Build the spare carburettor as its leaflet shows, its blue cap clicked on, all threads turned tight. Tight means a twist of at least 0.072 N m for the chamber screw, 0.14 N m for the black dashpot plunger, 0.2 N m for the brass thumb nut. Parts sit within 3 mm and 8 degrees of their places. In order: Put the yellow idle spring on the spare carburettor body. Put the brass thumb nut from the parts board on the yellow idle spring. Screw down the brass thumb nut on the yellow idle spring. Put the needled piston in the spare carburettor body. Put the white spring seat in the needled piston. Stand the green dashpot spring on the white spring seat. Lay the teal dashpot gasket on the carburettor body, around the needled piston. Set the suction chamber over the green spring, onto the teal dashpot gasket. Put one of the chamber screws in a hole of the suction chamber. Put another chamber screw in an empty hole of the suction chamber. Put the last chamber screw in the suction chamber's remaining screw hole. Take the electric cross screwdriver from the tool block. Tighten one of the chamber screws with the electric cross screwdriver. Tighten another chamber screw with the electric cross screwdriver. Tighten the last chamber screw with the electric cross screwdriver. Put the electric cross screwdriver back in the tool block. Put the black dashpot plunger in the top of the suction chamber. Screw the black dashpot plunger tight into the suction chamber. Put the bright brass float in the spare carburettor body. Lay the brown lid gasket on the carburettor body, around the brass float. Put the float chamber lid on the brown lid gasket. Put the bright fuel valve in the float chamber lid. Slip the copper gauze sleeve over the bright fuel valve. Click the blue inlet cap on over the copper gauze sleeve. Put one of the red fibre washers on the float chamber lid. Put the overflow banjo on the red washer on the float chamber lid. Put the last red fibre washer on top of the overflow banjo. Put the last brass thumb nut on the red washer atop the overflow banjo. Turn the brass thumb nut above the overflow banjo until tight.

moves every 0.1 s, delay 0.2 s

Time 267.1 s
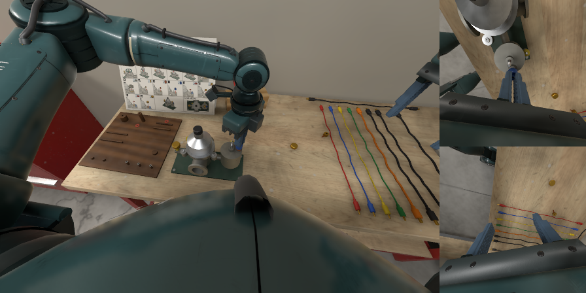C553 R592559303500600500469500595075e633525244 L515598324499600501564500577005e442527322 E508553

L500502500
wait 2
L500504500
L500507500e502500500
L500509500
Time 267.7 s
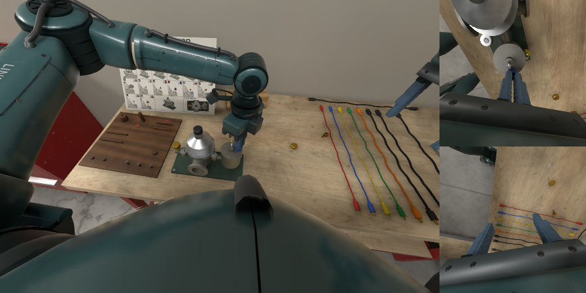C553 R592559303500600500469500595075e633525244 L515599324499600501564500577005e442528322 E508553

L500511500
L500513500
L500514500
L500516500
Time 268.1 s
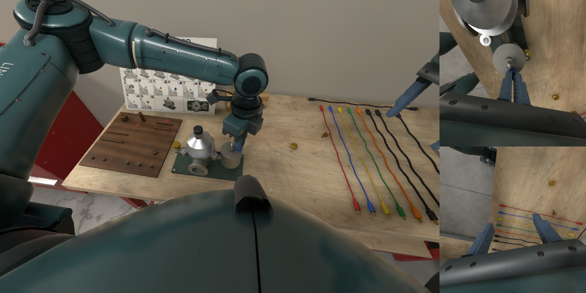C553 R592559303500600500469500595075e633525244 L515600324499600501564500577005e442527323 E508553

L500517500
hold
L499516500
L499513500
L499509500
L499505500
L500501500
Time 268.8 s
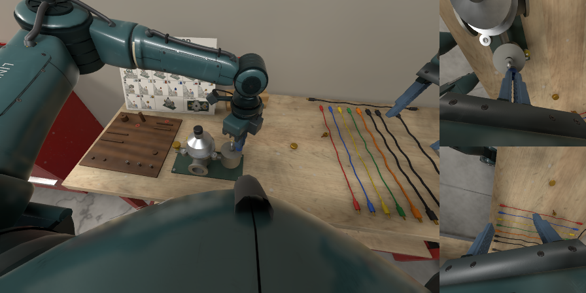C553 R592559303500600500469500595075e633525244 L515600324499600501564499577005e442527323 E508553

L500499500
L500497500
hold
hold
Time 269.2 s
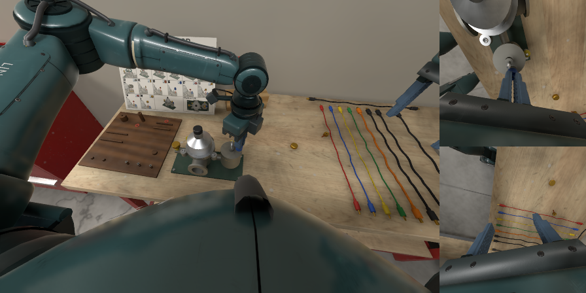C553 R592558303500600500469500595075e633524244 L515599324499600501564500577005e442527322 E508553

hold
L500502500
L500503500
hold
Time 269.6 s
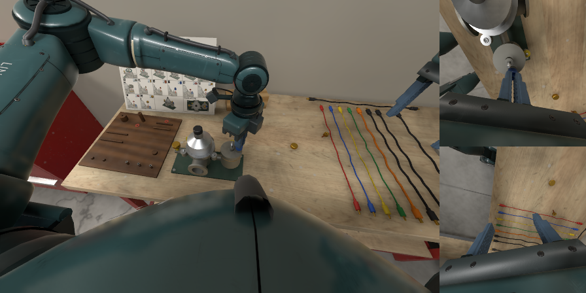C553 R592558303500600500469500595075e633524244 L515599324499600501564500577005e442527322 E508553

hold
L500500500500500500510
L500500500500500500508
hold
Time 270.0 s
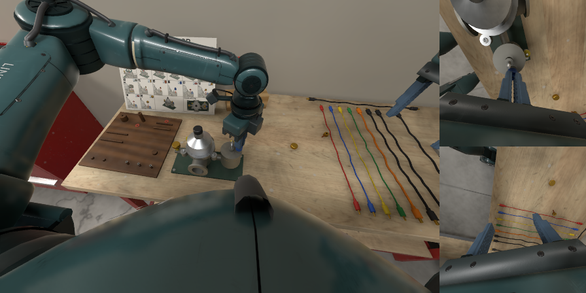C553 R592559303500600500469500595075e633524244 L515600324499600501564500577007e442528322 E508553

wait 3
L499491500
L498480501500499500500
L491472507500493500500
L482469514500486500519e481482495
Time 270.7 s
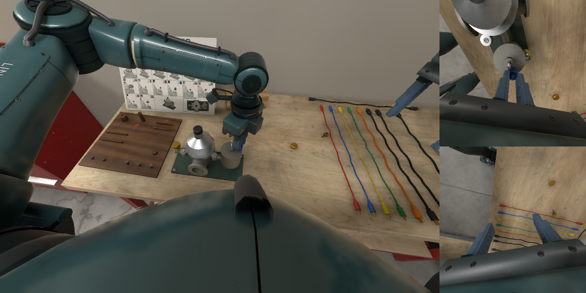C553 R592559303500600500469500595075e633525244 L515598324499600501564500577013e442527322 E508553

L472471521499480500500e474483493
L465476527499477500500e469488492
L462487530500477500500e468495492
L461497530500477500500e471500493
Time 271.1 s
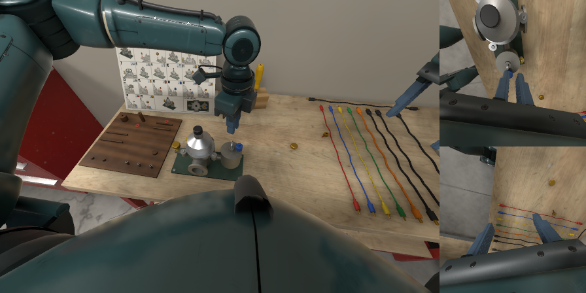C553 R592559303500600500469500595075e633525244 L508585330499600500548500588013e434520320 E508553

L466508526500473500500e476504494
L471515523500468500500
L471521523500468500500
L467525526500470500500
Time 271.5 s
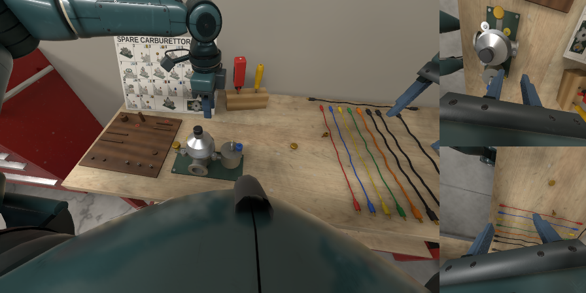C553 R592559303500600500469500595075e633525244 L492583342500600500512500599032e421519317 E508553

L464527528500471500500
L464527528500472501500e487510496
L464527528500472500500
L464526528500472500500
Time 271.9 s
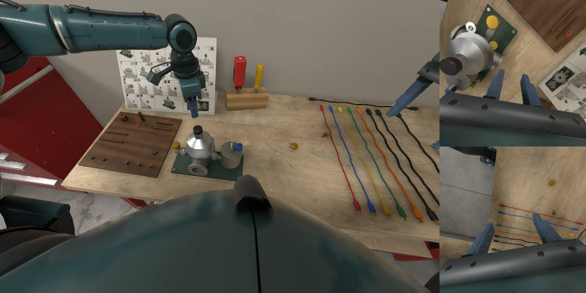C553 R592558303500600500469500595075e633524244 L478593353500600500466500594032e414525315 E508553

L463527528500472500500
L465527528500472500500
L464527528500472500500
L465526527501472500500e502514502
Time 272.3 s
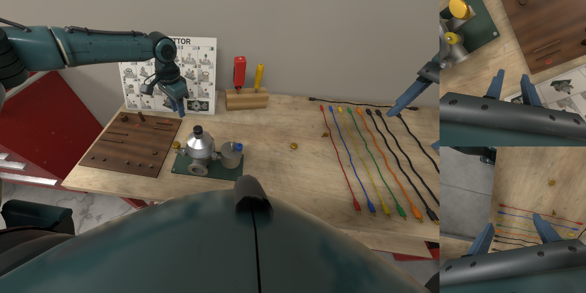C553 R592558303500600500469500595075e633524244 L462605366500600499430500571032e410531315 E508553

L469524524501474500500e505513504
L475521520500478500500e508514504
L484521513500487500500e507512502
L492520506
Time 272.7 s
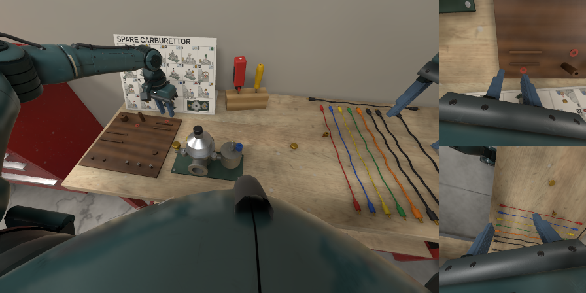C553 R592559303500600500469500595075e633525244 L447617377500600500407500536032e411538315 E508553

L497513502
hold
hold
hold
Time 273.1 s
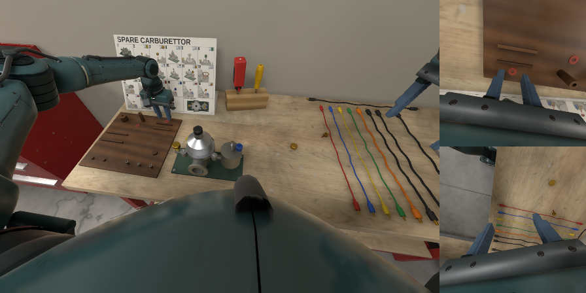C553 R592559303500600500469500595075e633525244 L442625381500600500403500525032e413543316 E508553

L500505500500496500500
L501511500500492500500
L501514499500493500500
L500513499
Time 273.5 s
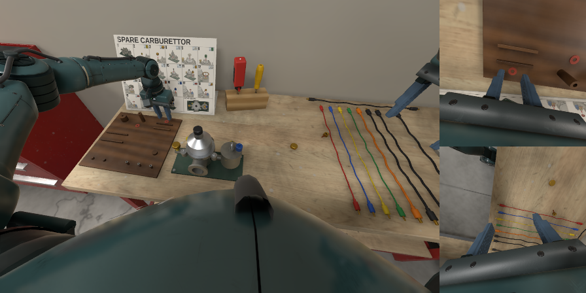C553 R592559303500600500469500595075e633525244 L442625381500600500403500523032e414544317 E508553

L500508500500499500500
L500503500
hold
L500501500500500500481
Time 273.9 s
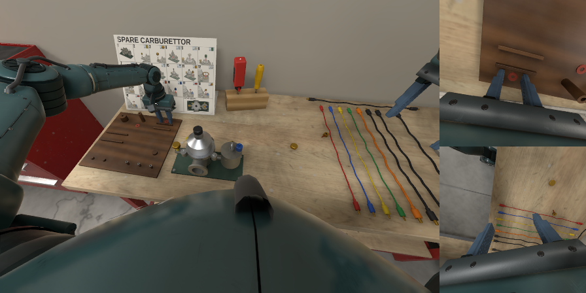C553 R592559303500600500469500595075e633525244 L443630381500600500401500517032e415546317 E508553

hold
hold
hold
hold
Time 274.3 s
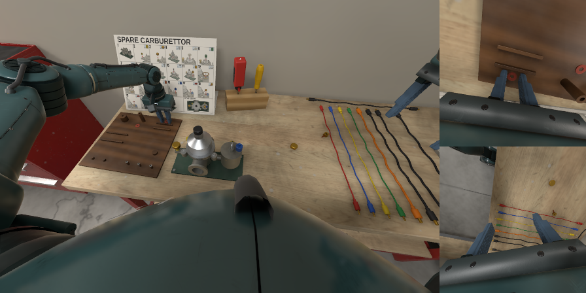C553 R592559303500600500469500595075e633525244 L442630381500600500401500517019e415546317 E508553

hold
L501492499500500500496
L502482498500501500500
L508473494500504500500
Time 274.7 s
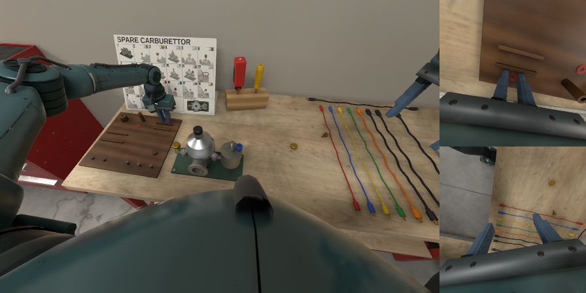C553 R592559303500600500469500595075e633525244 L443630380500600500401500517017e415546317 E508553

L515470488500509500500
Re500501500 L523468481500514500500e491477496
L528468476500517500500e493476496
L531469475500518500500
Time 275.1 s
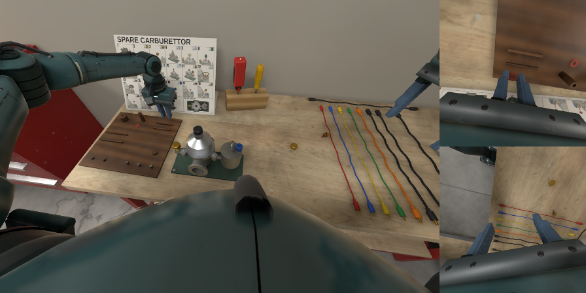C553 R592559303500600500469500595075e633525244 L448619377500600500403500526017e411540316 E508553

L531469475499518500500
L531468475499518500500
L531469474500518500500
L531469474500517500500
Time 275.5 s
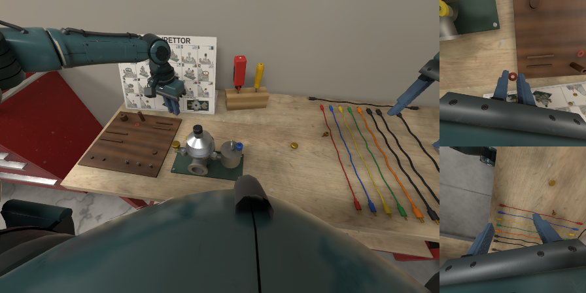C553 R592558303500600500469500595075e633524244 L461604366500600500414500551017e409530314 E508553

L531469475499517500500e508482501
L531469475499518500500e511481502
L531470475500518500500
L531473475500519500500
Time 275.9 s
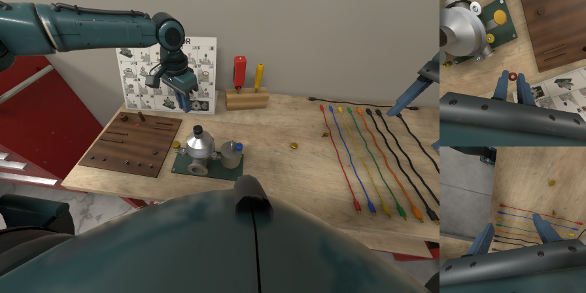C553 R592558303500600500469500595075e633525244 L474591354500600500431500572017e411524314 E508553

L531476475499520500500
L533484472499518500500
L537494470500515499500e523491505
L537507470500516499500
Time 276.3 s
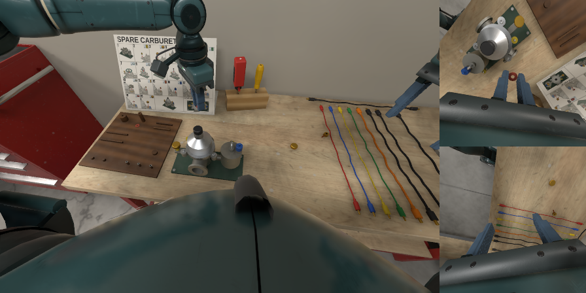C553 R592559303500600500469500595075e633525244 L488580343500600500454500589017e417518315 E508553

L535518471500518500500
L532526474500518500500
L527528478500517500500
L517526486500510500500
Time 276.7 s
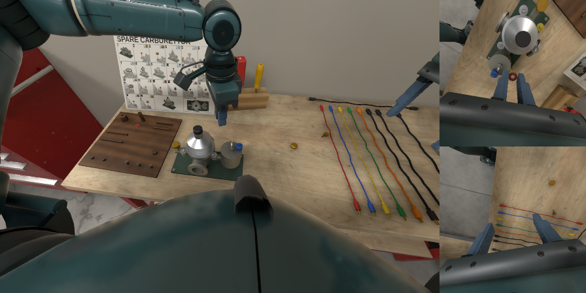C553 R592558303500600500469500595075e633524244 L503584330499600500478500598017e428517318 E508553

L508521494500503499500
L502512498
hold
L500500500
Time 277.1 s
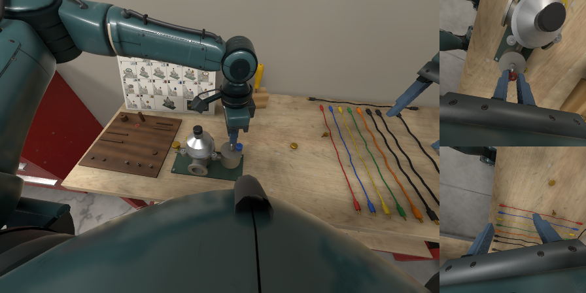C553 R592558303500600500469500595075e633524244 L510594325500600500491500600017e436522321 E508553

hold
L500501501
L500504500
L499507500
L499508500
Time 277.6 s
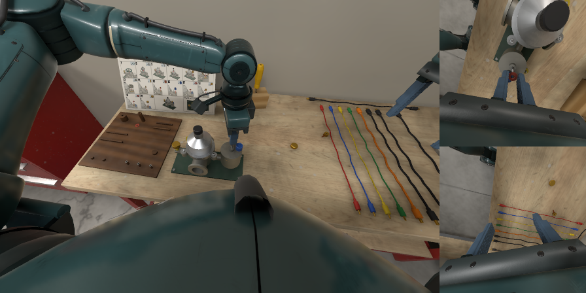C553 R592558303500600500469500595075e633524244 L510595325500600500490500600017e436523321 E508553

L500509500e502500500
L500513500e504503501
L500516500
L500515500
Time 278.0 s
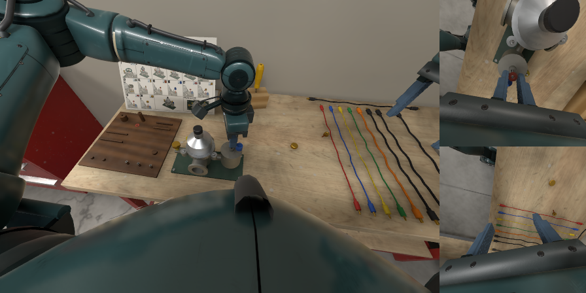C553 R592558303500600500469500595075e633524244 L510598325500600500491500600017e436524321 E508553

L499512500
hold
L500502500
hold
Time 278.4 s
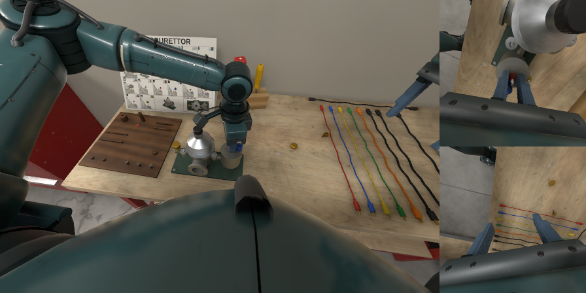C553 R592559303500600500469500595075e633525244 L509604325500600500490500600017e437527322 E508553

hold
hold
L500501500500500500510
L500501500500500500508
L500500500
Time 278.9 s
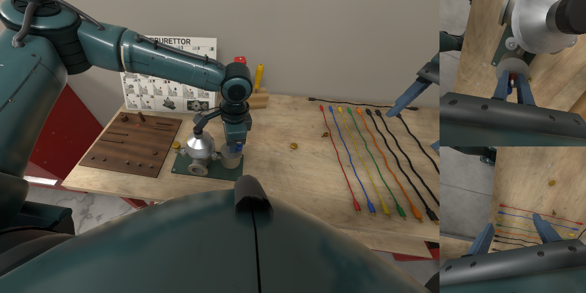C553 R592559303500600500469500595075e633525244 L509604325500600500490500600017e437527322 E508553

hold
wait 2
L500490500
L499479501
L497469505
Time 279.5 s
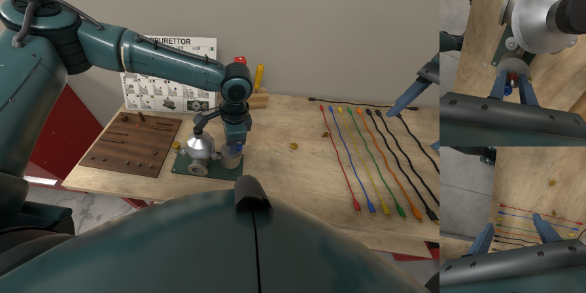C553 R592559303500600500469500595075e633525244 L509604325500600500490500600025e437527322 E508553

L494465512500502500509
L487470524500508500500e487487495
L480479535500514500500e485493496
L477483541500516500500e486498497
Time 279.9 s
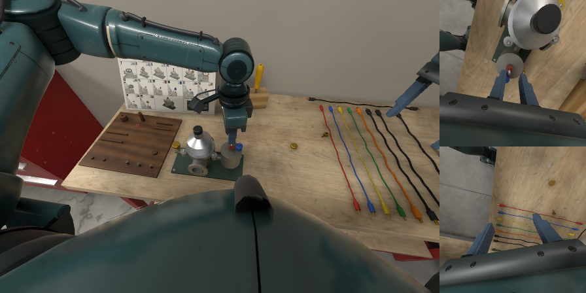C553 R592559303500600500469500595075e633525244 L508592327500600500492500600028e434522321 E508553

L477484542500516500500
L477483542501515500500
L476483542501515500500
L476484542501515500500
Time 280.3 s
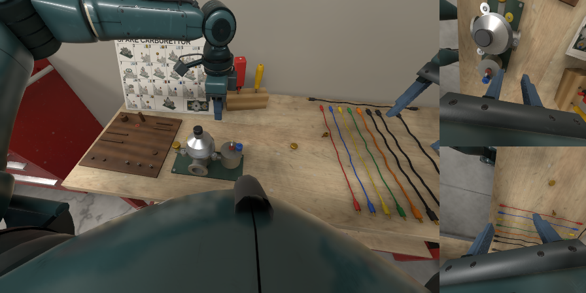C553 R592559303500600500469500595075e633525244 L499584344500600500514500599034e428521319 E508553

L477484542501515501500
L477484541501515501500e507497501
L478484539500514500500e512495502
L482487532500511500500e511498501
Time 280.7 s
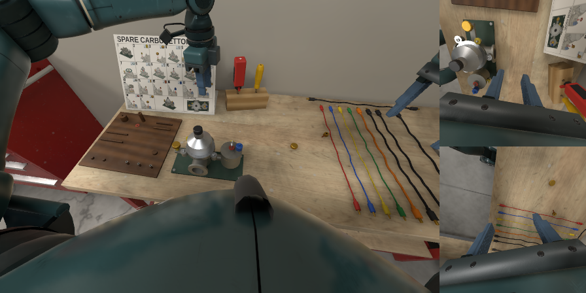C553 R592559303500600500469500595075e633525244 L489576363500600500535500594034e427521319 E508553

L488492522501508500500
L494497511
L498499503
hold
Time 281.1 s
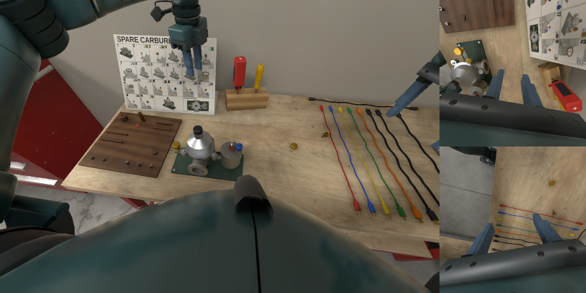C553 R592559303500600500469500595075e633525244 L481571376500600499550500586034e431520320 E508553

hold
B500498499
B501494495
L501500500 B501487488
B502480482
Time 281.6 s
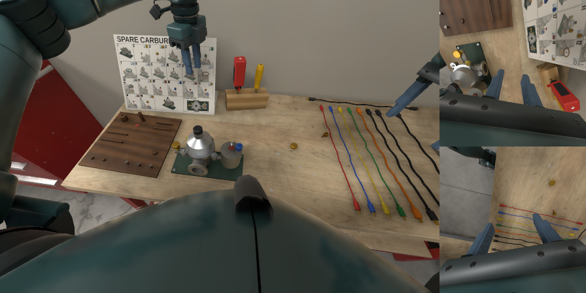C553 R592559303500600500469500595075e633525244 L481570377500600500551500586034e432520320 E508553

B502474477
B502470474
B502468472
B503467471
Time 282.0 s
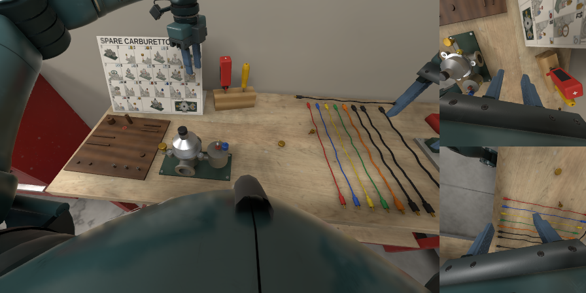C553 R592559303500600500469500595075e633525244 L481570377500600500551500586034e432520320 E508553

B503467471
B503469472
B502472475
B501477480
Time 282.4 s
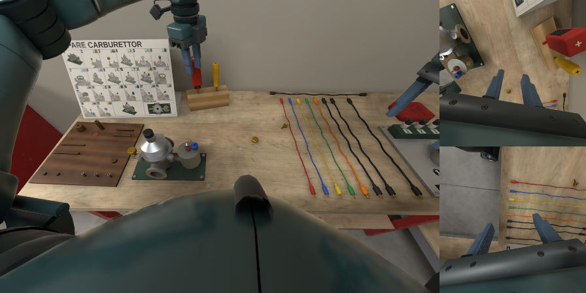C553 R592559303500600500469500595075e633525244 L481570377500600500551500586034e432520320 E508553

B501483485
B501490490
R499500500500500500500 B501496496
B502496496
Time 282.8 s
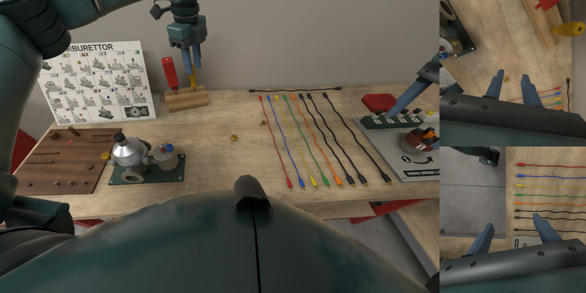C553 R592559303500600500469500595075e632525244 L481570377500600500551500586034e431520320 E508553

B503490491
B505482483
B508475478
B509471474
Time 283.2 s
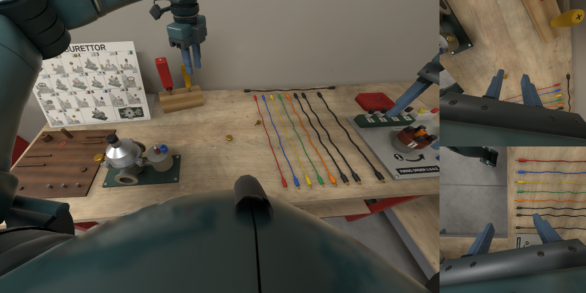C553 R592558303500600500469500595075e633525244 L481570377500600500551500586034e432520320 E508553

R500500501 B510468471
B510467469
B510467469
B509469472
